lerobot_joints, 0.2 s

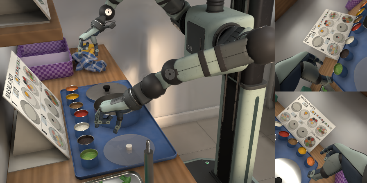R joints 141 -13 -49 117 -63 8 -7, 506 -270 193, 9 19 -98, 99 8 11, 41, tips 13 2 105, 13 75 106, 5 37 62, -9 34 55. L joints 137 61 30 115 17 12 -70, 551 259 144, 30 -7 -95, -87 39 -30, 29, tips 13 -9 106, 13 -66 106, 5 -36 60, -8 -34 53. Torso joints 642. Base. Camera 690 1056 655, -26 -86 -44, -95 31 -4
{"right_j1.pos": 140.6, "right_j2.pos": -12.8, "right_j3.pos": -49.3, "right_j4.pos": 117.3, "right_j5.pos": -63.1, "right_j6.pos": 8.4, "right_j7.pos": -7.0, "right_grip.pos": 51, "right_thumb_x.pos": 12.9, "right_thumb_y.pos": 2.3, "right_thumb_z.pos": 104.9, "right_index_x.pos": 12.6, "right_index_y.pos": 74.9, "right_index_z.pos": 105.7, "right_middle_x.pos": 5.0, "right_middle_y.pos": 36.7, "right_middle_z.pos": 61.5, "right_ring_x.pos": -8.7, "right_ring_y.pos": 33.7, "right_ring_z.pos": 54.8, "left_j1.pos": 136.9, "left_j2.pos": 61.0, "left_j3.pos": 30.3, "left_j4.pos": 115.1, "left_j5.pos": 16.6, "left_j6.pos": 12.1, "left_j7.pos": -69.9, "left_grip.pos": 37, "left_thumb_x.pos": 12.8, "left_thumb_y.pos": -9.1, "left_thumb_z.pos": 106.0, "left_index_x.pos": 13.1, "left_index_y.pos": -65.9, "left_index_z.pos": 106.1, "left_middle_x.pos": 5.3, "left_middle_y.pos": -36.4, "left_middle_z.pos": 60.4, "left_ring_x.pos": -8.4, "left_ring_y.pos": -33.7, "left_ring_z.pos": 53.4, "t1.pos": 641.9, "forward.pos": 0.0, "left.pos": 0.0, "turn_left.pos": 0.0}

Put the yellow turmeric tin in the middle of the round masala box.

{"right_j1.pos": 139.0, "right_j2.pos": -12.5, "right_j3.pos": -41.8, "right_j4.pos": 110.1, "right_j5.pos": -58.7, "right_j6.pos": 7.3, "right_j7.pos": -15.1, "right_grip.pos": 58, "right_thumb_x.pos": 12.9, "right_thumb_y.pos": -1.5, "right_thumb_z.pos": 104.1, "right_index_x.pos": 12.6, "right_index_y.pos": 79.6, "right_index_z.pos": 104.9, "right_middle_x.pos": 5.0, "right_middle_y.pos": 36.8, "right_middle_z.pos": 62.7, "right_ring_x.pos": -8.7, "right_ring_y.pos": 33.7, "right_ring_z.pos": 55.7, "left_j1.pos": 133.4, "left_j2.pos": 59.8, "left_j3.pos": 28.0, "left_j4.pos": 110.0, "left_j5.pos": 11.6, "left_j6.pos": 7.0, "left_j7.pos": -84.3, "left_grip.pos": 58, "left_thumb_x.pos": 12.8, "left_thumb_y.pos": 1.5, "left_thumb_z.pos": 104.5, "left_index_x.pos": 12.7, "left_index_y.pos": -80.3, "left_index_z.pos": 105.0, "left_middle_x.pos": 5.2, "left_middle_y.pos": -36.6, "left_middle_z.pos": 62.7, "left_ring_x.pos": -8.4, "left_ring_y.pos": -33.5, "left_ring_z.pos": 55.7, "t1.pos": 641.3, "forward.pos": -0.1, "left.pos": 0.2, "turn_left.pos": 0.0}
